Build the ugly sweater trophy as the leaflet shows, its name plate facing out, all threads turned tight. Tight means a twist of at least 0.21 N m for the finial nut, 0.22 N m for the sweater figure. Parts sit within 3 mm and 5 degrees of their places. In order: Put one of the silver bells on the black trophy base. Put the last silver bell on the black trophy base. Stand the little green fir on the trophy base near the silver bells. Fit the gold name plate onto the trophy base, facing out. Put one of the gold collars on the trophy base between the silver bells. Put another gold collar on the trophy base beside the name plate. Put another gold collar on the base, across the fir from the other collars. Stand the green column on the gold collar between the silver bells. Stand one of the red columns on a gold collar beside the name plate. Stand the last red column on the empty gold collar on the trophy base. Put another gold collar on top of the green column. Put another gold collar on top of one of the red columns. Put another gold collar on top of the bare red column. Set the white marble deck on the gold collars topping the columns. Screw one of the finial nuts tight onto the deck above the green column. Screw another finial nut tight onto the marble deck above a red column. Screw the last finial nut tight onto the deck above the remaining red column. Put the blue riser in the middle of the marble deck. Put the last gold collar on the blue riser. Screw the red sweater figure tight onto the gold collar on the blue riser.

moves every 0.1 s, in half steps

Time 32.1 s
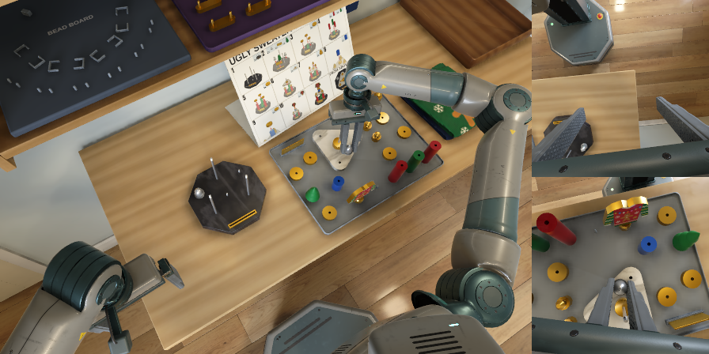C565 R557748387504597474401501487022e635683377 L443688273500600500416500445128e412636196

R364492475
R364490475499506502500
R364490475
R365492476502506501500e374492512
R365494476502506501500e372490505
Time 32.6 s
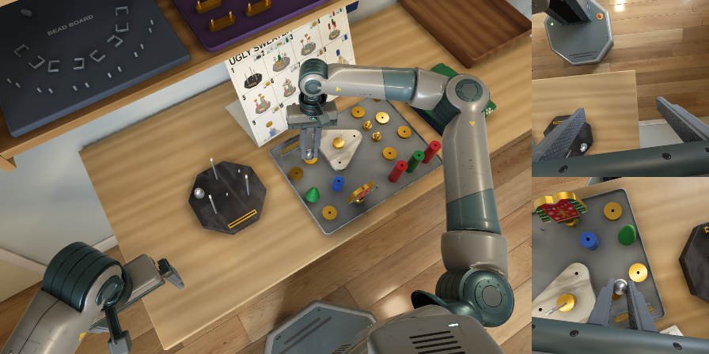C565 R528746382503596473400501490022e609681382 L443688273500600500416500445128e412636195

R365494476502506501500e369490498
R365498476
R365504476502504501500
R367510477500506503500
R370516477
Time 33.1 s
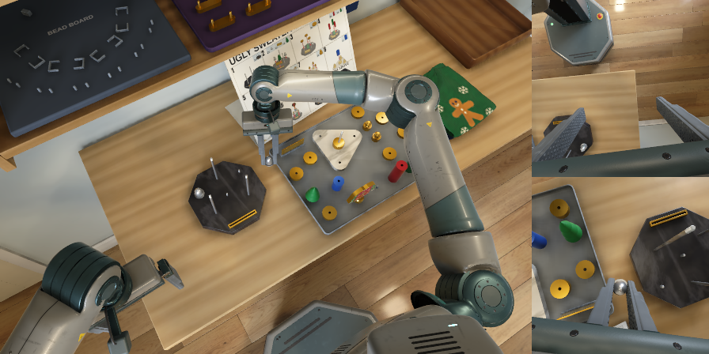C565 R498747378503596474400501494022e581680380 L443688273500600500416500445128e412636195

R383518479500506503500
R402516482502504501500
R432512486
R464506492
hold
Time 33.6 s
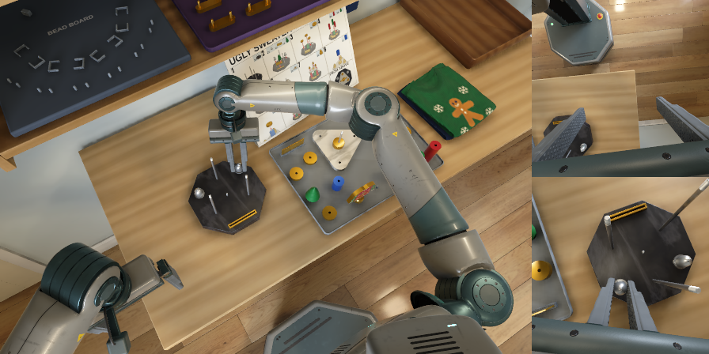C565 R479750374502596474400501497022e562683375 L443688273500600500416500445128e412636195

hold
hold
hold
hold
hold
R504498501
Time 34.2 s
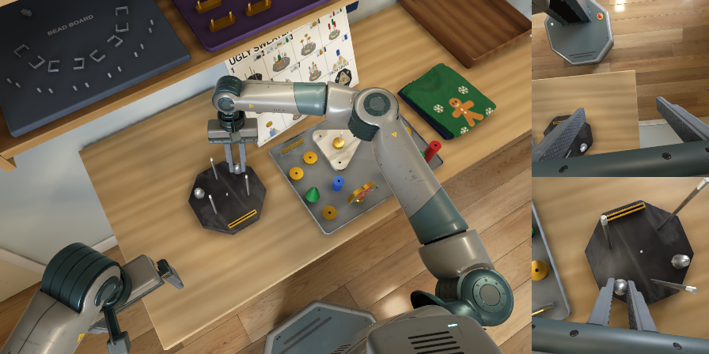C565 R478750374501597474400500497022e561683375 L443688273500600500416500445128e412636195

R506498502
hold
hold
hold
R502504497
R502510497
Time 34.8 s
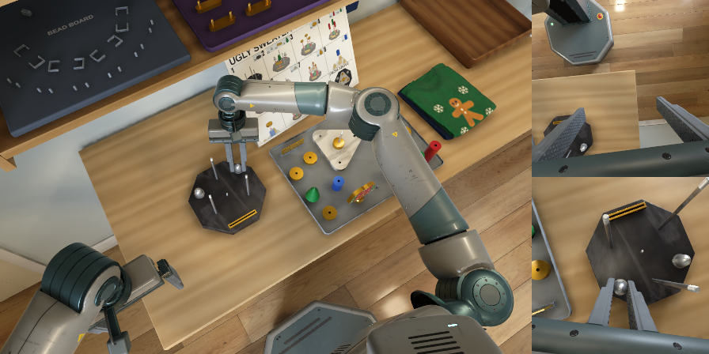C565 R479750374501597474400500497022e562683375 L443688273500600500416500445128e412636195

R504514498
R503516500
R503516500
R503516500e494504498
Re494500498
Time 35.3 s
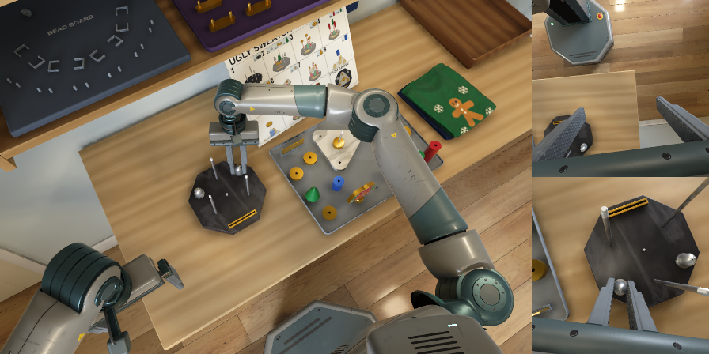C565 R479754374501597474400501497022e562685375 L443688273500600500416500445128e412636195

hold
hold
hold
R503500500500500500525
hold
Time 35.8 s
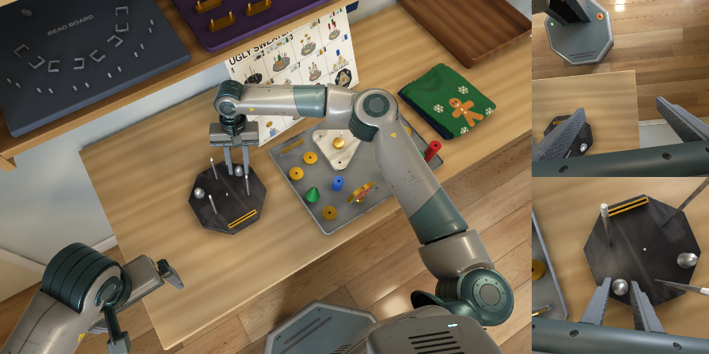C565 R479755374501596474400501497046e562685375 L443688273500600500416500445128e412636195

hold
hold
R502494497
R502472497
R508446496
R535434488
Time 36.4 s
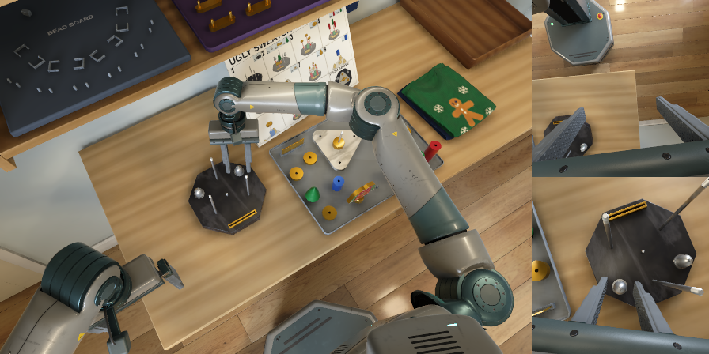C565 R479750374501597474400501497047e562683375 L443688273500600500416500445128e412636195

R571438476
R599450467
R613458462
R619468459
R622476456
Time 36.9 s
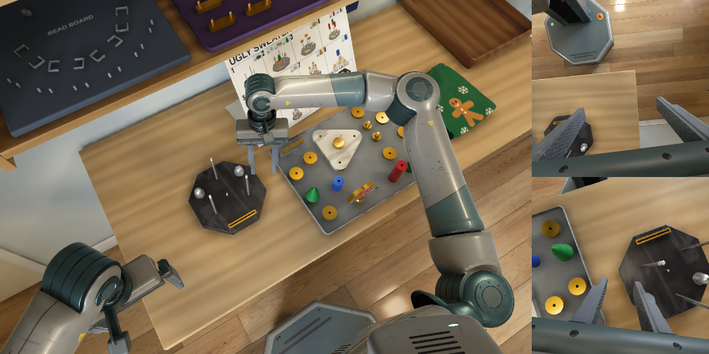C565 R500740367501597475400500497047e582676380 L443688273500600500416500445128e412636195

R624486456e617490511
R624496456e616494506
R620504458e614500502
R615512459e606510499
R599514464e588512496
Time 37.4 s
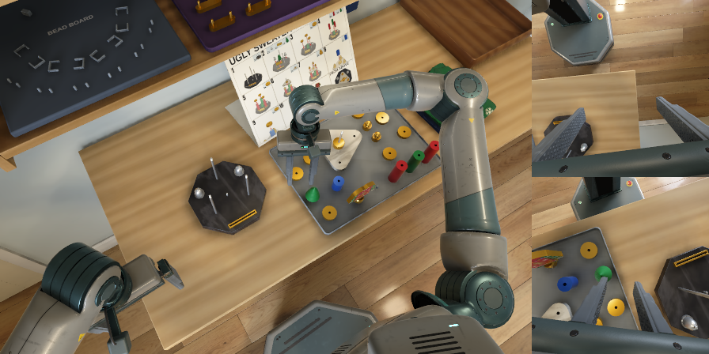C565 R525740358501597475400500497047e607675381 L443688273500600500416500445128e412636195

R577514471
R547508482
R524504490
R508500496
hold
R501498498500500500500
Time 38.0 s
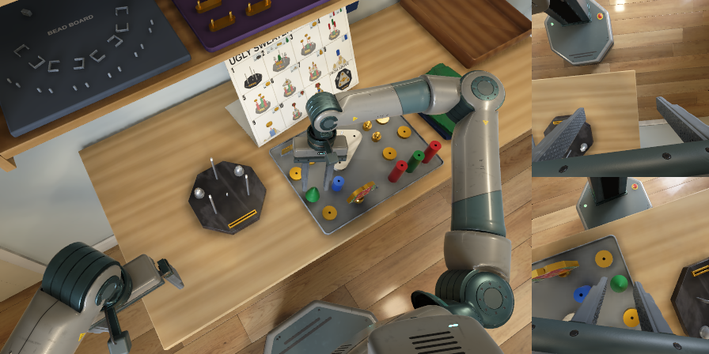C565 R533742355501597474400500497047e617677380 L443688273500600500416500445128e412636195

hold
R501510498
R501530498
R503550500
R503558500
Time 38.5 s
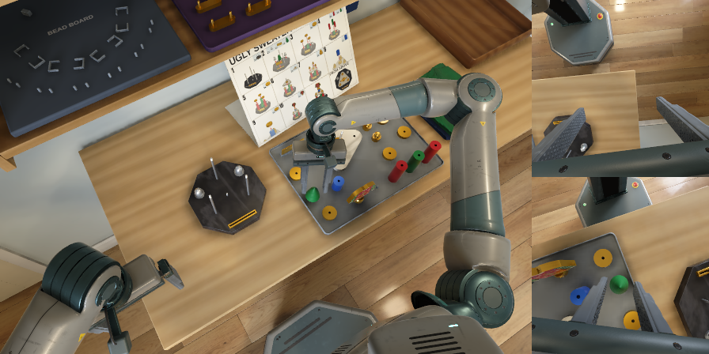C565 R533748355501597474400501497047e617679381 L443688273500600500416500445128e412636195

R503556500
R501546498
R501532498
hold
hold
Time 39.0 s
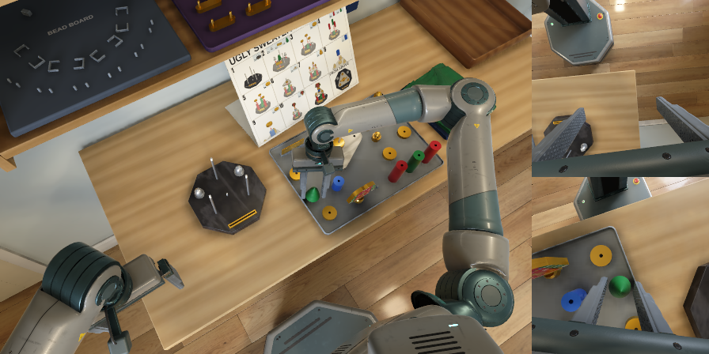C565 R533756355501596474400501497047e616684381 L443688273500600500416500445128e412636195

hold
hold
R503498500500500500460
R503498500500500500460
R501498498500500500467
hold
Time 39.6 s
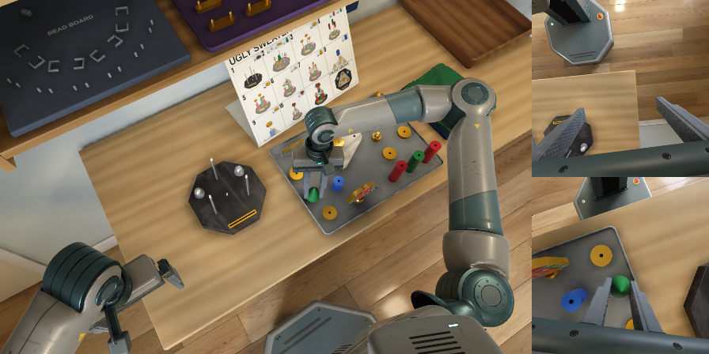C565 R533756355501596474400501497031e617684381 L443688273500600500416500445128e412636195

R498484499e496486499
R498456499
R476440493
R439444479
R403462468
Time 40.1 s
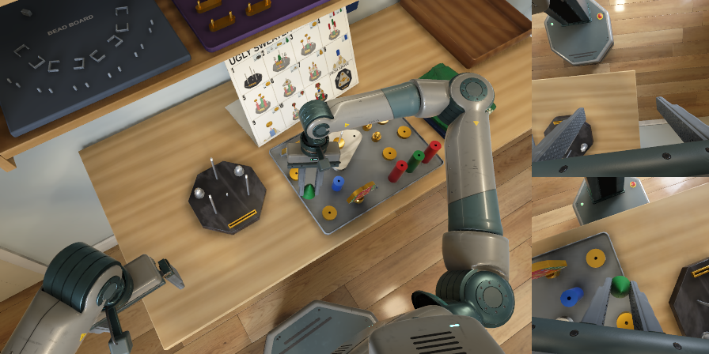C565 R527747354501597474400500497031e613680381 L443687273500600500416500445128e412636195

R380478462e374480502
R372484459e369482495
R371486458e369484488
R372486459
R372486459
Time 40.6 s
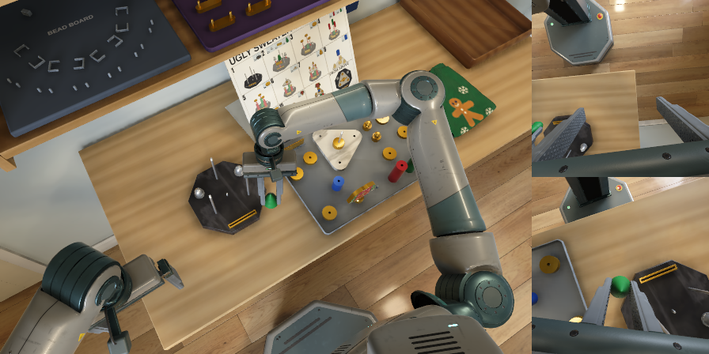C565 R500744345502596474400501497031e584676380 L443688273500600500416500445128e412636195

R372488463
R370492472
R381500502
R401510540e413514468
R432516569
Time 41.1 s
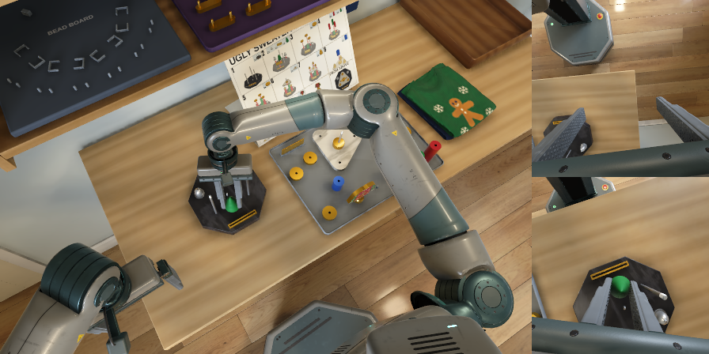C565 R474744345502596473400501497031e559677373 L443688273500600500416500445128e412636195

R463518579
R488516565
R501510540
hold
R504498505502500501500
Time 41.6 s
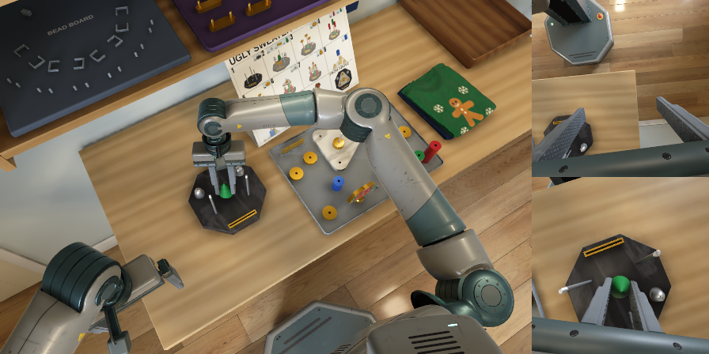C565 R471747355501596474400501497031e555679372 L443688273500600500416500445128e412636195

hold
hold
R503504500
R503510500
R503514500
R503514500
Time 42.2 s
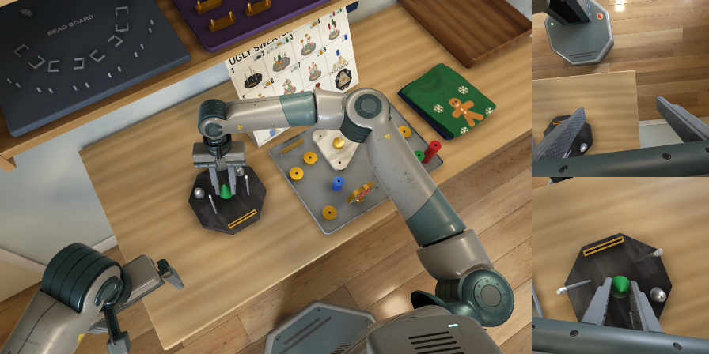C565 R471748355501597474400500497031e555680372 L443688273500600500416500445128e412636195

R503514500
R503514500
R503510500
hold
hold
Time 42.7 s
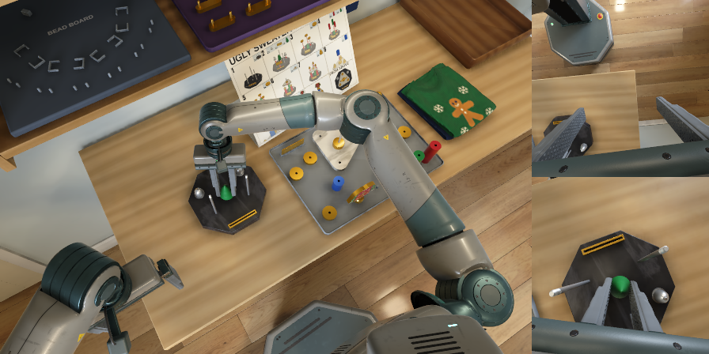C565 R471751355501597474400500497031e555682372 L443688273500600500416500445128e412636195

hold
R504500498500500500512
hold
hold
hold
R500486503500506500500
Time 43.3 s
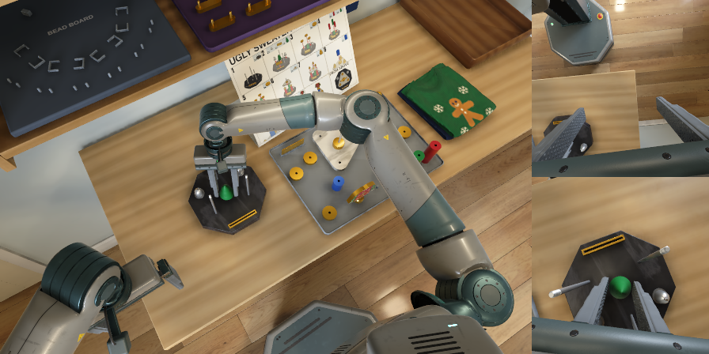C565 R471751355501597474400500497043e556682372 L443688273500600500416500445128e412636195

R501468508502516501500
R499452512503534500500
R500446514504558501500
R498446516506576499500
R499448519506586499500e537448504
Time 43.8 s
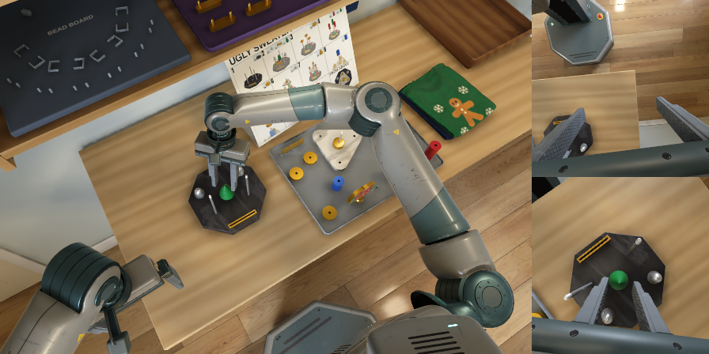C565 R470742358493597478405500532043e560676373 L443688273500600500416500445128e412636195

R505454521504588498500e535450503
R511464522504588498500e536450501
R520476527504590498500
R526486528502590497500
R534494531502590497500
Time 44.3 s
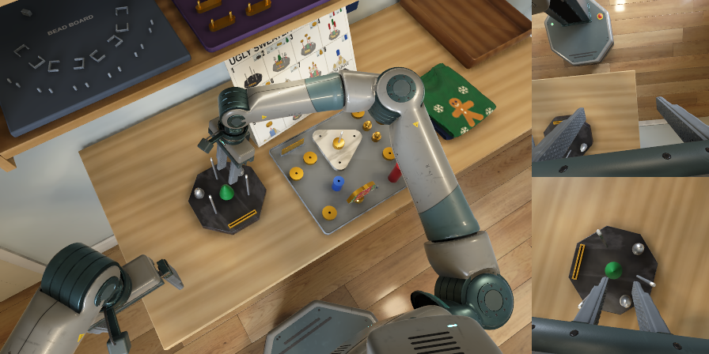C565 R472736363484598488440500580043e569665374 L443688273500600500416500445128e412636195

R540502533502590494500
R546508535502590494500
R547510533502590494500e531468497
R549512535501590496500e530468496
R549510535499590494500e522468493
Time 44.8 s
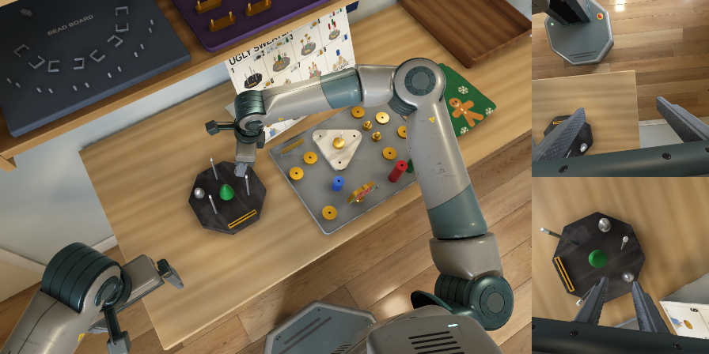C565 R482738371484599501508500600043e576658374 L443688273500600500416500445128e412636195

R549510535499590494500
R549510535499590494500
R550510533499590494500
R551512531496590495500
R551512531496590495500
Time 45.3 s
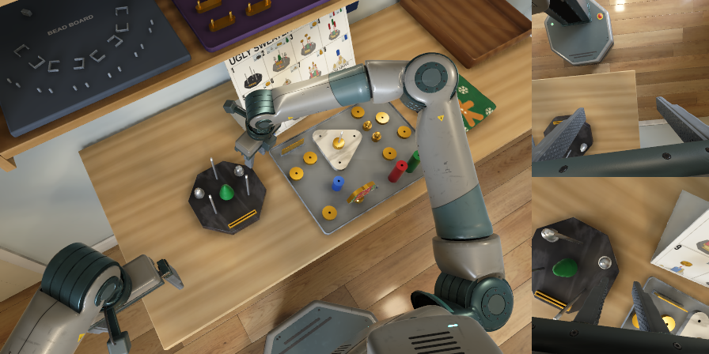C565 R492741378492599508568500573043e581653372 L443688273500600500416500445128e412636195

R550510530495588497500
R550510530495588497500e511486495
R550510530497590498500
R550510530497590498500
R548510529496590499500
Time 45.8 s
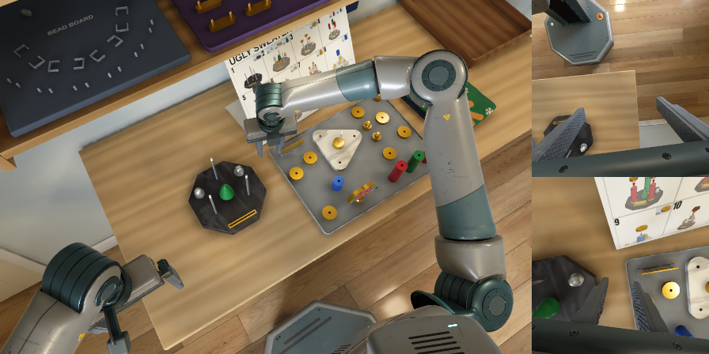C565 R503743385499600507599500516043e584650372 L443688273500600500416500445128e412636195

R548512529493590500500
R548512529494590501500e525518513
R546512528494588501500e530520514
R546512528494588501500e532520513
R546510528496588502500e537528517
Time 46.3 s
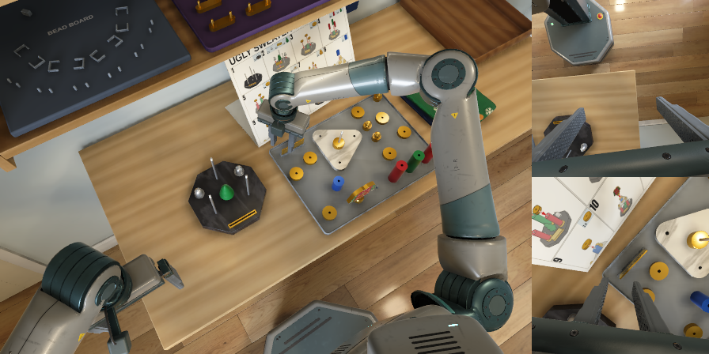C565 R511746391501600503590500457043e590651373 L443688273500600500416500445128e412636195

R546510528496588502500e541526514
R542510524496580502500
R534508521498566503500
R524504515499546502500
R514500508499526502500
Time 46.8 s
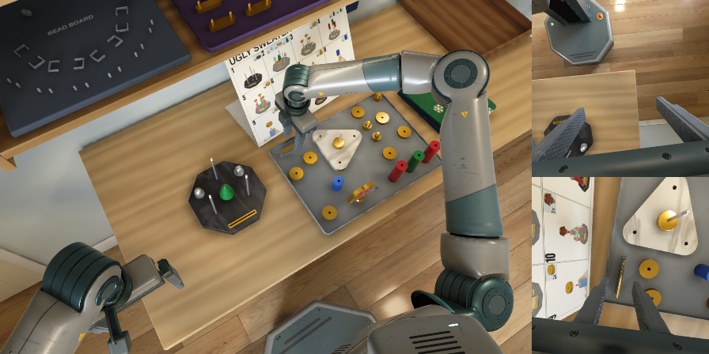C565 R519748396500600500553500415043e598654375 L443688273500600500416500445128e412636195

hold
hold
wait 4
R501500496
hold
hold
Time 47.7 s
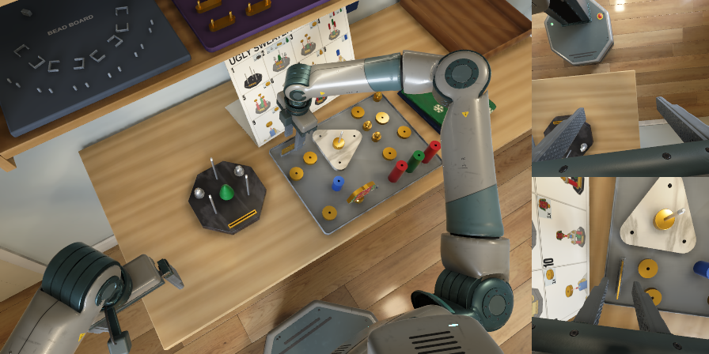C565 R520748396500600500551500414043e598655375 L443688273500600500416500445128e412636195

hold
R502512501503500500477
R502528504
R503540502
R502542501
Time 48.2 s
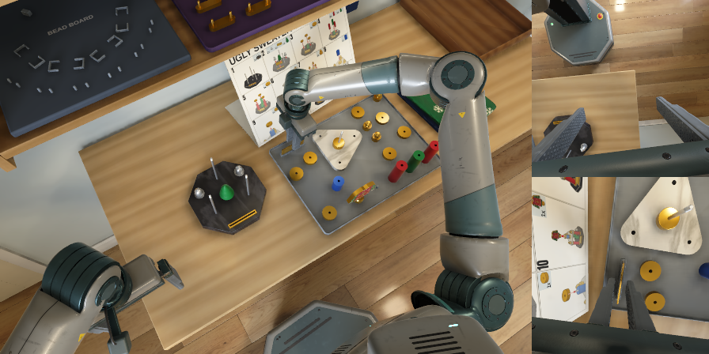C565 R520753396500600501551501414020e598656376 L443688273500600500416500445128e412636195

R503538500
R503530500e496528509
R501518498e499524509
hold
hold
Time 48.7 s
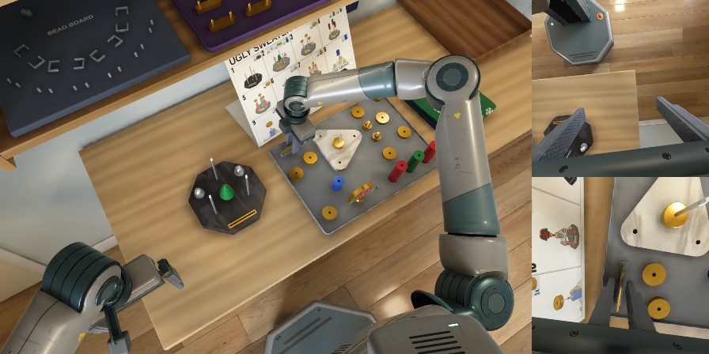C565 R520758397500600501551501414020e597660378 L443688273500600500416500445128e412636195

hold
R503498500
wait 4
R502498501
hold
hold
hold
R501498498500500500480
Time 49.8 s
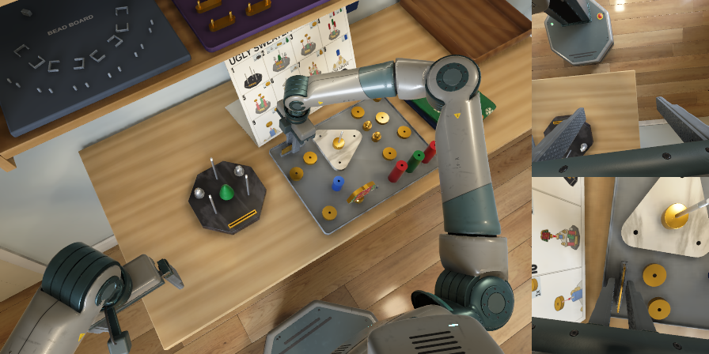C565 R520758397500600501551501414020e598661378 L443688273500600500416500445128e412636195

hold
hold
hold
R503496500
R503482500
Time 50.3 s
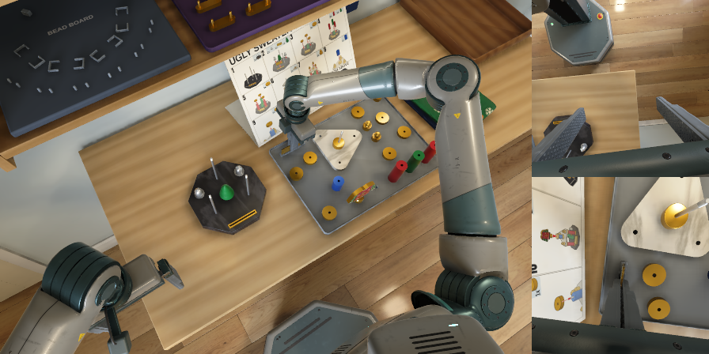C565 R520758397500600501551500414002e597661378 L443688273500600500416500445128e412636195

R501464498500496500500
R501452496500482500500
R502450490500462500500
R505464465500440500500
R507476441500426500500
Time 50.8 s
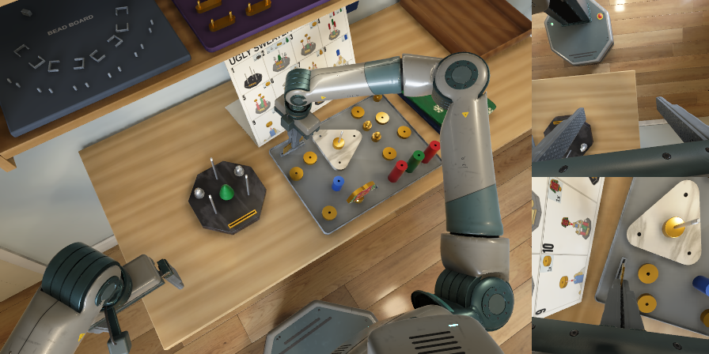C565 R520750394500600501570500429002e600658377 L443688273500600500416500445128e412636195

R508486423500418500500
R508490415500414500500e514494498
R508492413500412500500e510494497
R508492413500412500500e507496497
R503494416498412499500
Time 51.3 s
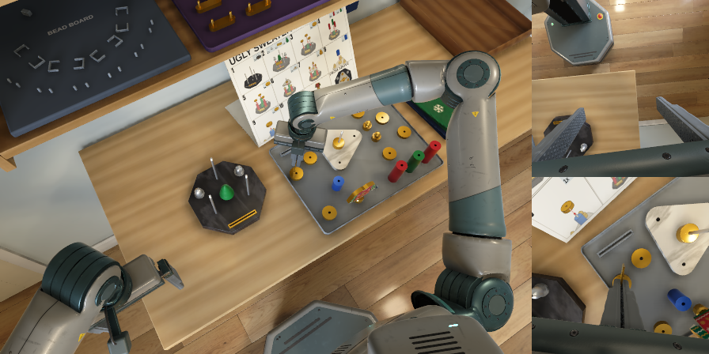C565 R521748376500600502599501485002e603656376 L443688273500600500416500445128e412636195

R498494420498412499500
R486494426498412499500
R478492431497414500500
R468492438497414500500e458502500
R459492444499414502500
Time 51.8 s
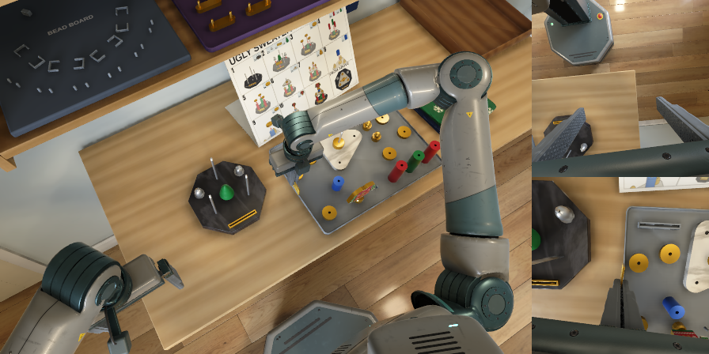C565 R518747363500600500591500542002e599657376 L443688273500600500416500445128e412636195

R447492450500412500500
R439492455500412500500
R430494460499412502500
R427494465499412502500
R424494466499412502500e421514491
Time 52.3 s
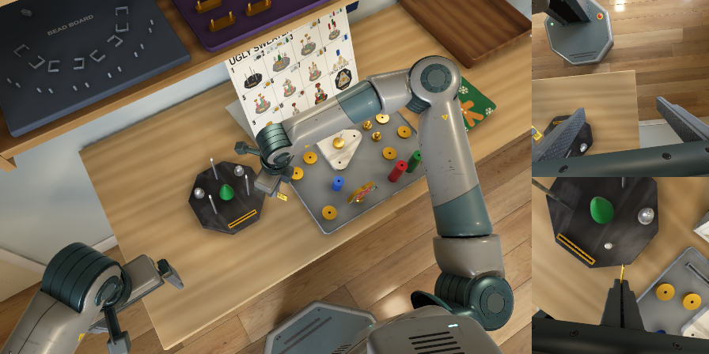C565 R504746353500600499547501588002e585659376 L443688273500600500416500445128e412636195

R424496466500412503500
R427500461500414503500
R432506457500414503500
R440512453502414501500
R447516450500416500500
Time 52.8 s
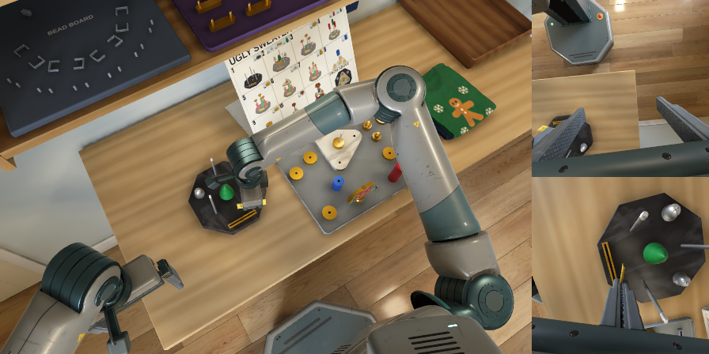C565 R488747344500600499478501597002e568663373 L443688273500600500416500445128e412636195

R459518454500428500500
R469516461499444502500
R483510476499466502500
hold
hold
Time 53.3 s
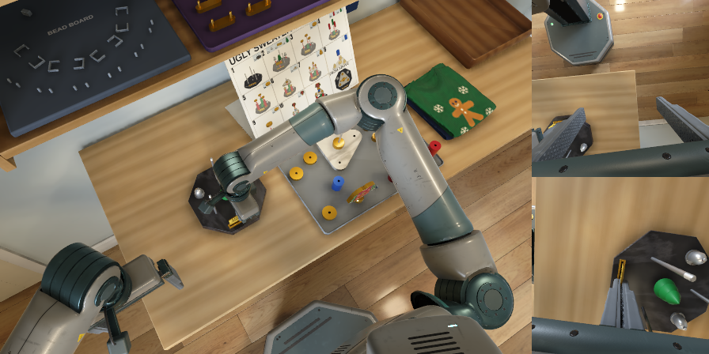C565 R482750338500600499448501586002e560667371 L443688273500600500416500445128e412636195

hold
hold
R502502497502500501500
R502508497
R502512497
R502512497502500501500
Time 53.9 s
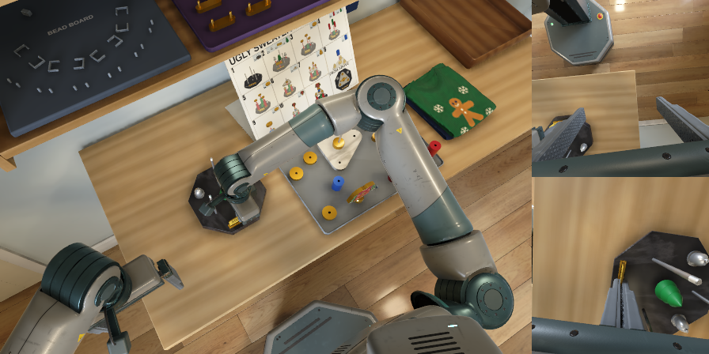C565 R482751337499600499448500585002e559668371 L443688273500600500416500445128e412636195

R501508498
hold
R503500500
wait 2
R503504500
R503508500
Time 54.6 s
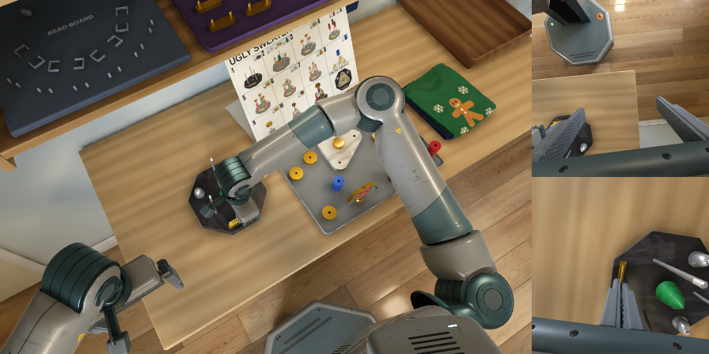C565 R482752337499600500448500585002e559668371 L443688273500600500416500445128e412636195

hold
hold
hold
R503500500500500500540
R503500500500500500540
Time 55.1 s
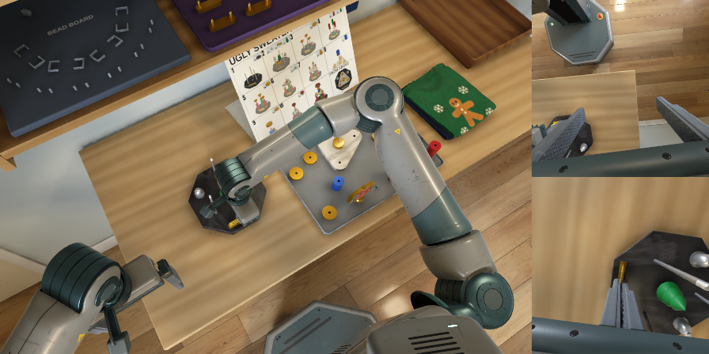C565 R482753337499600500448500585017e559669371 L443688273500600500416500445128e412636195

R503500500500500500540
R503498500500500500520
hold
hold
R506496502
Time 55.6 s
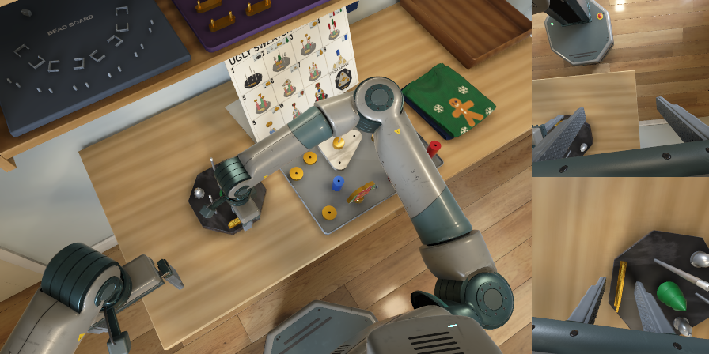C565 R482753337499600500448500585052e559669371 L443688273500600500416500445128e412636195

R524490512499500502500e527492510
R549484525497500505500
R580480529494500513500
R603482524490498517500
R620488514488498521500
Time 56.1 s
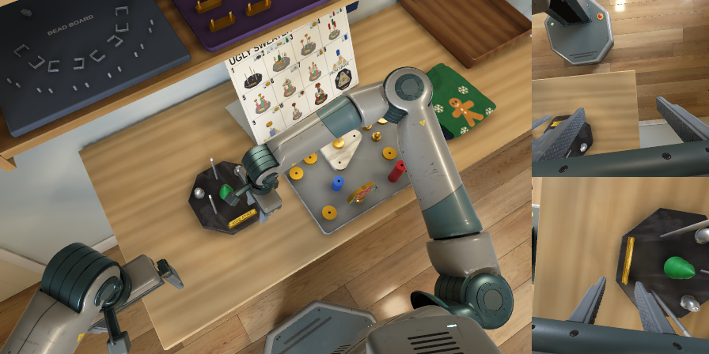C565 R496750342492600496448499585052e575668376 L443688273500600500416500445128e412636195

R625494507485500521500
R621498517484500523500e688536522
R611498537483500525500e691542507
R585498570483500525500
R557498596484500523500
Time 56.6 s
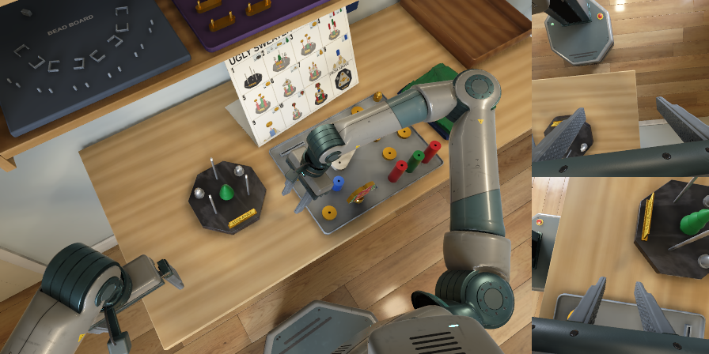C565 R518750350474595485447500585052e614676381 L443688273500600500416500445128e412636195

R528500613487500522500
R510500617488500521500
R502498602490500517500
R501498582492500514500
R500496549
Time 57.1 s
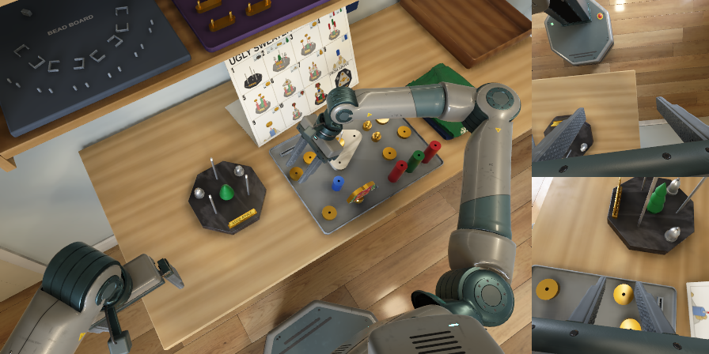C565 R520750372462589476447500585052e630686379 L443688273500600500416500445128e412636195

R501498523
hold
hold
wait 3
R500498497
hold
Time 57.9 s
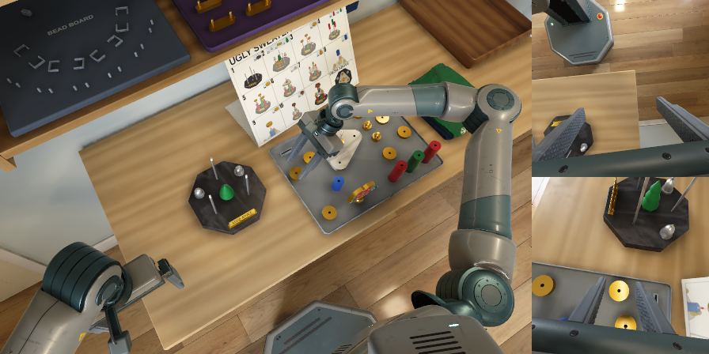C565 R520750373461589476447500585052e631686379 L443688273500600500416500445128e412636195

hold
hold
R501522498
R501544498e493514503
R501556498497500500500
R500548500
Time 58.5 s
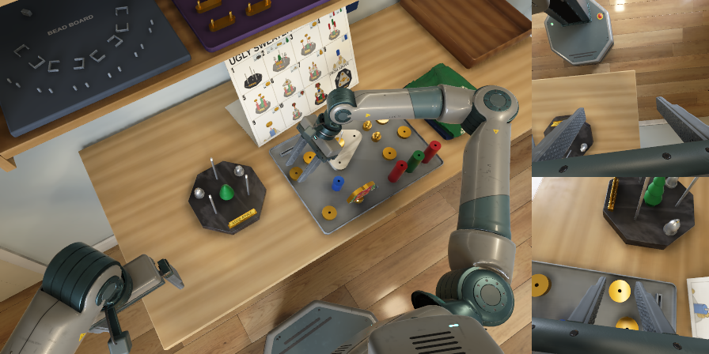C565 R520756373461589476447500585052e630688379 L443688273500600500416500445128e412636195

R500528500
R501514498
hold
hold
hold
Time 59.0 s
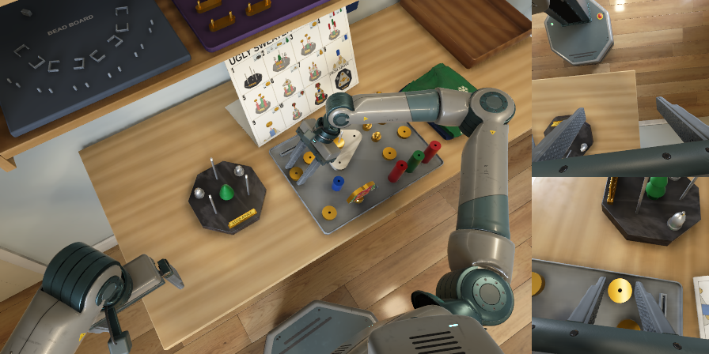C565 R520760373461589475447501585052e630690379 L443688273500600500416500445128e412636195

R501498498500500500460
R501498498500500500460
R501498498500500500460
hold
R501492498
R501470498
R498442499
